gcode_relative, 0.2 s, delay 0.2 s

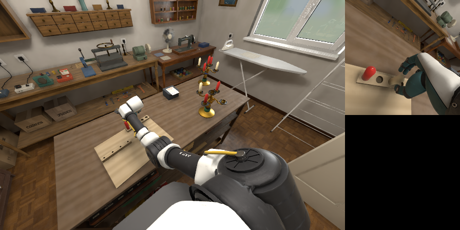R 669 -187 87, 0 0 -100, 99 -17 0, 35, tips 15 22 125, 23 72 126, 6 72 125, -10 40 66, -21 39 59. Base. Head -37 46. Camera 58 -52 696, 55 -42 -72, -61 -79 0

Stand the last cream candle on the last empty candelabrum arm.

G91 G1 X0.0 Y0.0 Z0.0 A0.0 B0.0 C0.0 S30.6
M100 (thumb) 1.2 7.0 0.0
M100 (index) -1.0 -4.6 0.6
M100 (middle) -1.0 -4.5 0.6
